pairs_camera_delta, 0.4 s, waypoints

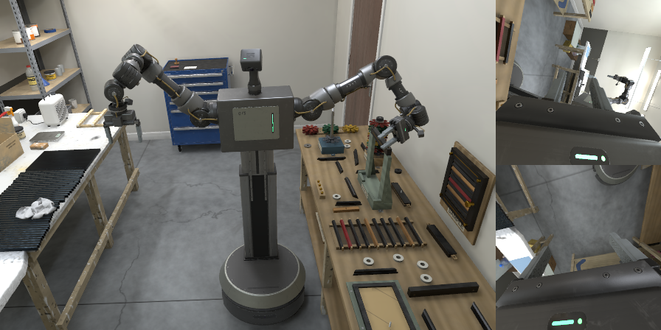R -497 -102 1531, 5 87 49, 100 -5 -1, 110. L 584 -101 1633, -82 55 -15, -42 -76 -50, 45. Base. Camera 2001, -5 -87 -49

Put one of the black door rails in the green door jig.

R: position x=+0 y=+0 z=+0 | L: position x=+16 y=-35 z=+73 rotation rx=+3.7 ry=+10.3 rz=-13.1 grip=-4 | base forward=+0 left=+0 turn_left=+0.0
